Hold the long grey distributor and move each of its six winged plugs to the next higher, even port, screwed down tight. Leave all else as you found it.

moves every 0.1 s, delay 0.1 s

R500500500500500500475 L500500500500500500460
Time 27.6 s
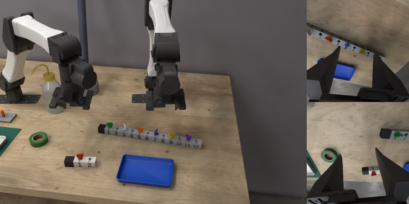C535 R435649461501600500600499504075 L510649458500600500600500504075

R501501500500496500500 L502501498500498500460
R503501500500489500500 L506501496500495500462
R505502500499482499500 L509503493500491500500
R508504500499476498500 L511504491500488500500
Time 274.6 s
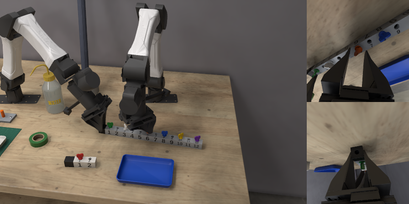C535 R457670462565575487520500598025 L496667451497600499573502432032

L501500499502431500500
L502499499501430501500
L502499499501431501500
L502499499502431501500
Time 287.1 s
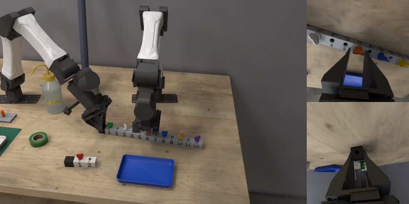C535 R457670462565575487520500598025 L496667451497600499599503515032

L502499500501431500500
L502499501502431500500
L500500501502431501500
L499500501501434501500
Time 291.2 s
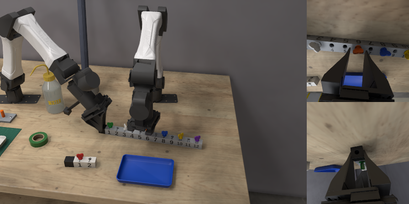C535 R457670462565575487520500598025 L496668451497600499600503493032

L502499499502431501500
L501499499502431501500
L500499500502431501500
L499500501502431501500
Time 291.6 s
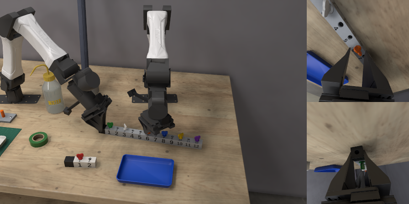C535 R457670462565575487520500598025 L497667450497600499568503573032

L499500501501435501500
L499500500501456500500
hold
hold
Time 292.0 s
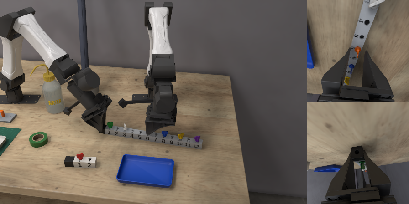C535 R457670462565575487520500598025 L496667451498600499507501600032

L500500500500499500500
hold
L501500500500500500468
L500499501500502500500
L500499501499508500500
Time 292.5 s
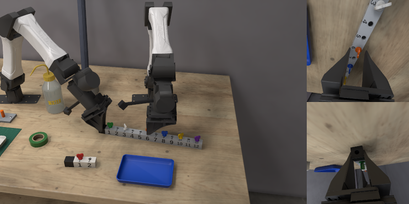C535 R457670462565575487520500598025 L496667451497600499502501600032

L501500500499528500500
L501501499499549499500
L501501499498563499500
L500501500498568499500
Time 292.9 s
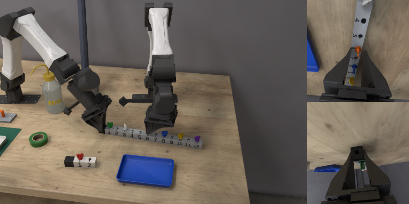C535 R457670462565575487520500598025 L496667451497600499533502594016

L499501500499569499500
L499501500499569499500
L499500500499569500500
L499500500498569500500
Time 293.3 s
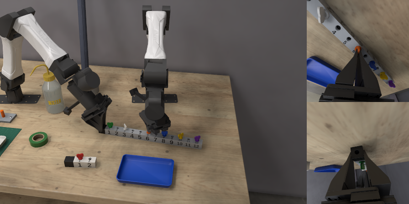C535 R457670462565575487520500598025 L496668451498600499597503524002

L499500500498569499500
L499500500498569499500
L499500501499569499500
L500500501499568499500
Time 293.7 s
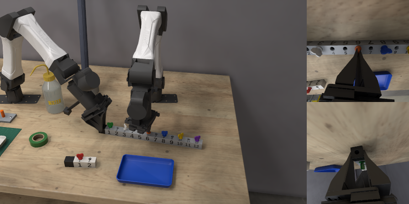C535 R457670462565575487520500598025 L496668451497600499580502440002

L501500500498568500500
L502500500498564500500
L502500500498544499500
L501500500499521499500
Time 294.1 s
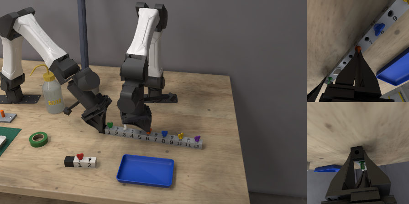C535 R457670462565575487520500598025 L496668451496600500508500400002

hold
L502499499
L502499499500496499530
L501499499500475499500
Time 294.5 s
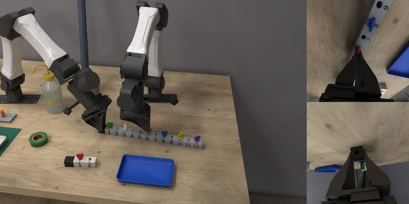C535 R457670462565575487520500598025 L496668451496600500498500400002

L500499499501452499500
L500499499501436500500
L500499499502432500500
L501500499502431500500
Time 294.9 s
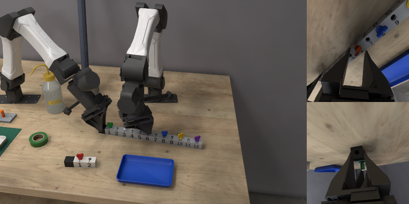C535 R457670462565575487520500598025 L496668451497600499556501417032

L501500499502430500500
L501500499502430500500
L501500498502431500500
L502500499502431500500
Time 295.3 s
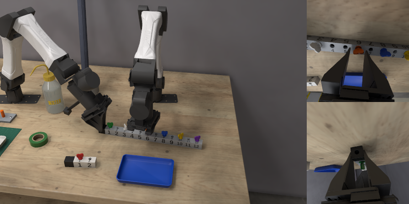C535 R457670462565575487520500598025 L496668451497600499600503492032

L502499500502431501500
L501499500502431501500
L501499500501431500500
L500500500501431500500
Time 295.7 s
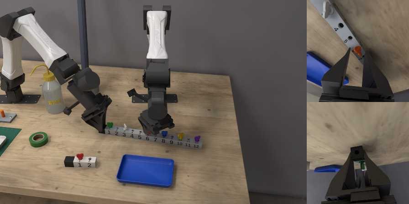C535 R457670462565575487520500598025 L496668451497600499576503565032

L500500501501435501500
L500500500501456501500
hold
L500500499500494500500
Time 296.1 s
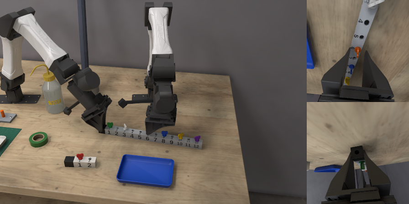C535 R457670462565575487520500598025 L496667451497600499504502600032

L500500500
hold
L500500500500500500468
L500500500500502500500
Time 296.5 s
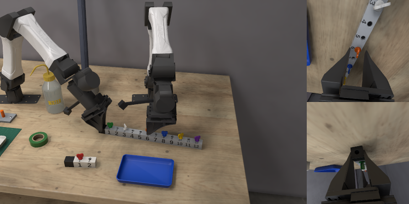C535 R457670462565575487520500598025 L496668451497600499502501600032

L500499500500507500500
L501500499499527500500
L502500499498549499500
L502501499498563499500
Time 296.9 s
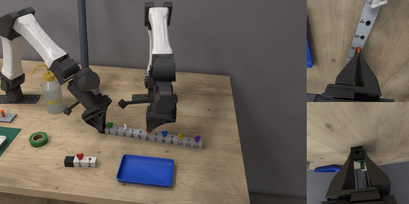C535 R457670462565575487520500598025 L496668451497600499523502597002

L501501499498567499500
L500501499498568499500
L500501499498568498500
L501501499498567498500
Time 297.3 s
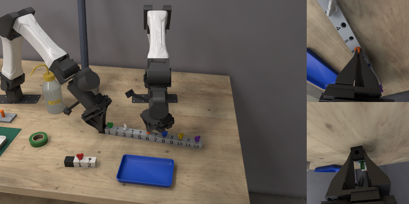C535 R457670462565575487520500598025 L496668451496600499588504548002

L500500499498567499500
L499500499498567500500
L500501499498567500500
L500501499498567500500
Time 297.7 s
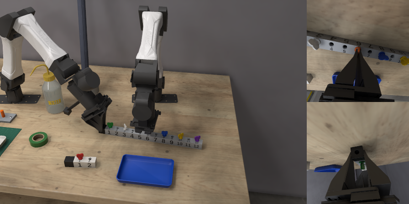C535 R457670462565575487520500598025 L496668451497600500592502462002

L500500500498567499500
L500500500498568499500
L501500500498565500500
L501500500498553500500
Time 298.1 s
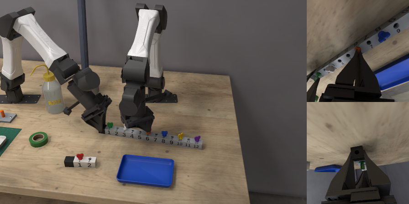C535 R457670462565575487520500598025 L496668451498600500531501405002

L500500500499537500500
L500500500499520499500
hold
hold
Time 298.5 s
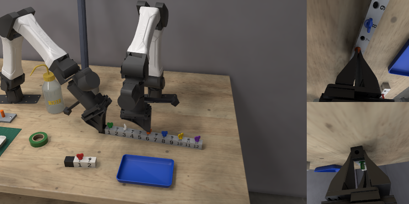C535 R457670462565575487520500598025 L496668451497600499490499400002

R500500500500500500511 L501499499501501500530
R500499500 L500498499501498500500
R499494501 L500492499501493500500
R498488501501500500500 L500487500500486500500
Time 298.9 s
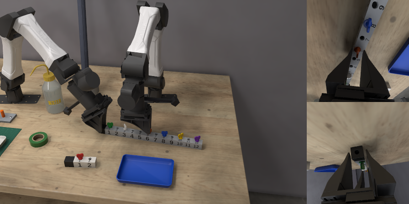C535 R457670462565575487520500598036 L496668451497600500492499400032

R497482501506503498500 L500484500501475500500
R496481502513506496500 L499486500501464500500
R495483502524511494500 L498491500501458500500
R494485502532515492500 L496496501501457500500
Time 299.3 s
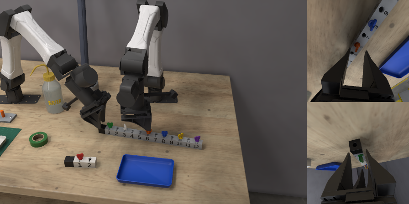C535 R456664462567574491524489596036 L496662451497600499527500404032

R494488502537517490500 L491499503502457500500
R494492501539518490500 L486500504502456500500
R494496500540518490500 L480500505501456500500
R495499500539518490500 L476500506501456500500
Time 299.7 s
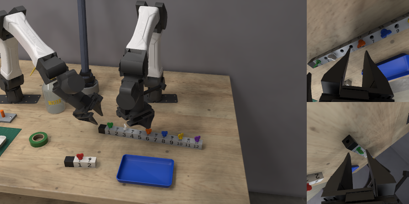C535 R454660462576565509539444573036 L492662452497600500574502433032

R496501500536517490500 L472500506502456500500
R497502500533515491500 L472500506502456500500
R499502500528513493500 L473500506501456500500
R500501500523510494500 L476499506501456500500
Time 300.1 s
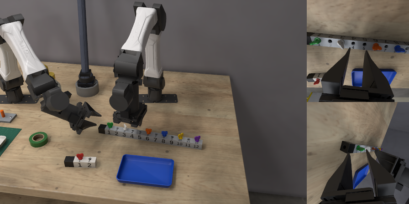C535 R452660462585549518542415532036 L482662454497600500599503484032

R500501500515506496500 L481499505501456500500
L486499503501459500500
L492500501501472500500
L497500500
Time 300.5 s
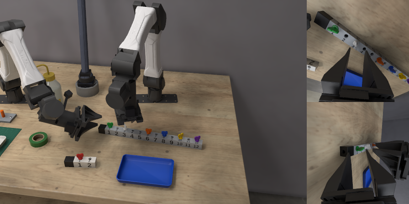C535 R453661462589542519540409514036 L475662456497600500593503537032

hold
hold
R501503500500501500464 L501501500
R501505500 L501502499500501500500
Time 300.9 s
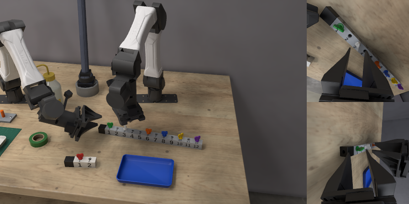C535 R453661462589542520540409514036 L475662456497600500591503542032

R502507499 L500502499
R503509499 L500503499
R503511499 L501506499
R503512499 L501508500
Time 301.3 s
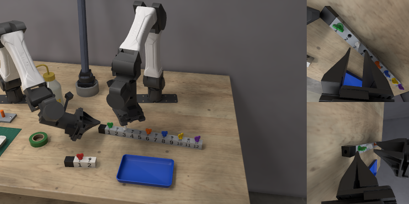C535 R453663462589542519540409513000 L475662455497600500591503542032

R502511499501501501500 L500509500
R500511499501501503500 L500508500
R498513500501502505500 L500508500
R495518500500503507500 L500507500
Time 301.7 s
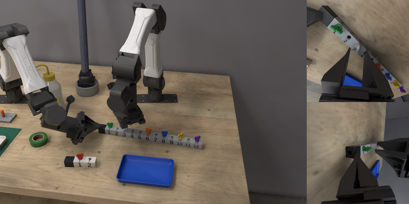C535 R454666462589542519540409513000 L475665455497600500591503542032

R493523500500503509500 L500506499
R491526500501504511500 L500504499
R491526500
R491526500 L500501500
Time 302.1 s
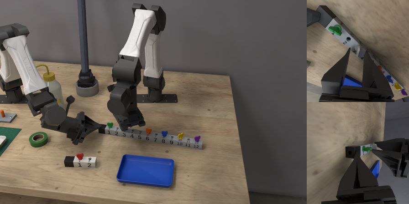C535 R454667462589542519541410513000 L475668455497600500591503541032

hold
hold
L500501500500500500467
hold
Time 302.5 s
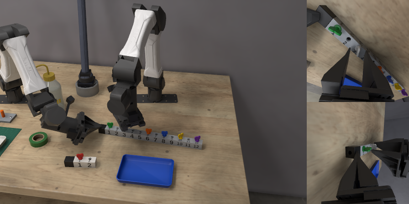C535 R454667462589542519540409513000 L475668455497600500591503541026

hold
hold
L501501500500489500500
L502501499501469500500
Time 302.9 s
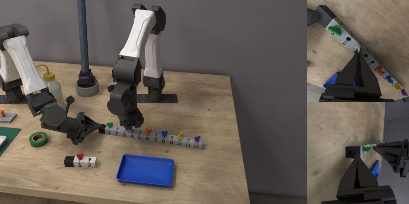C535 R454667462589542519540409513000 L475668455497600500589503545002

L501502499502452500500
L501502499502443500500
L500502499501452499500
L500502499500472499500
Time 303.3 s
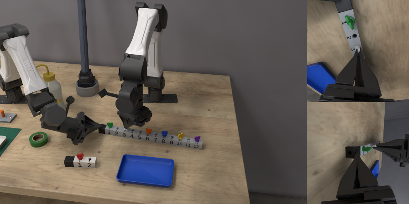C535 R454667462589542519540409513000 L475668455497600500552502585002

hold
hold
L501502498499524500530
L501501497498549500500
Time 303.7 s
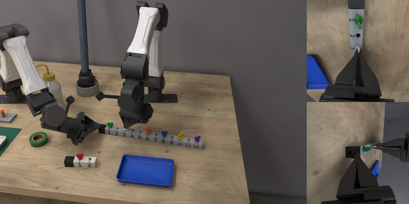C535 R454667462589542519540409513000 L475668456497600500546501589012

L500501497498565500500
L499500497497568500500
L499501499498570500500
L499501500498570500500
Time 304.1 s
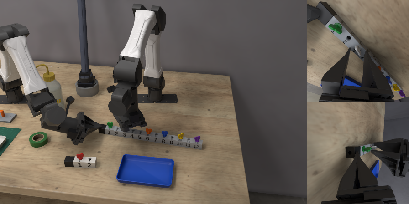C535 R454667462589542519540409513000 L475668455497600500597503523032

L499501501498569499500
L499501501498569500500
L500501502498570500500
L500501502499569500500
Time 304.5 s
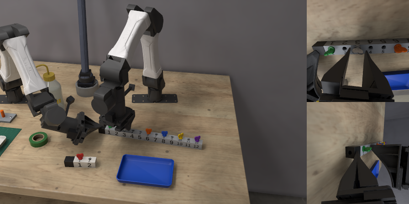C535 R454667462589542519540409513000 L475668455497600500585503447032

L500500502498570500500
L500500501498569500500
L501500501498569500500
L502501500498565500500
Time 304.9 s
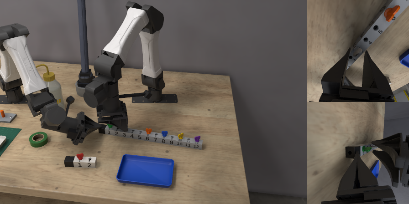C535 R454667462589542519540409513000 L475668456497600500511501401032

L501500500499544500500
L500500499499521500500
L500500499
hold
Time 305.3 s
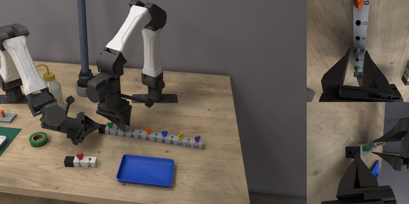C535 R454667462589542519540409513000 L475669456497600500462499408032

L501500500500500500468
L500500500500498500500
L499500500500493500500
L499500500500472500500
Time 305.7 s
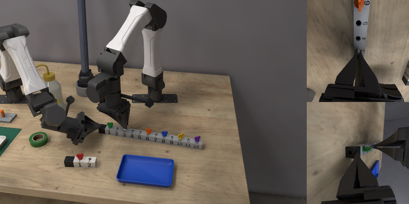C535 R454667462589542519540409513000 L475669456497600501465500406003

L499500500501451500500
L498500501502437500500
L497500500502432500500
L497500499501431500500
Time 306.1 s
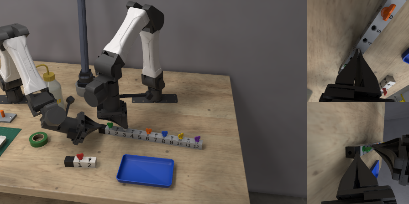C535 R454667462589542519540409513000 L475669457498600501535502406002

L498500498501431501500
L498500498501431501500
L498500497501432500500
L498500497501432500500
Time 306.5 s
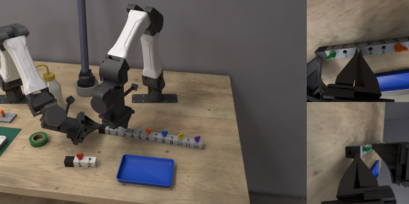C535 R454667462589542519540409513000 L475668457498600501595503468002

L499500497501431500500
L500500497500431500500
L500500497500431500500
L500500497501432500500
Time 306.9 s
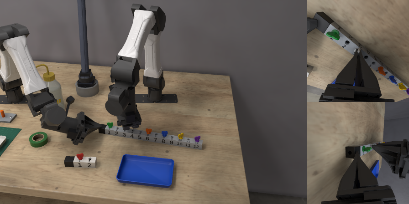C535 R454667462589542519540409513000 L475668456497600500584503554002

L500501498501436500500
L500501498501456499500
L501501498500479499500
L501501499
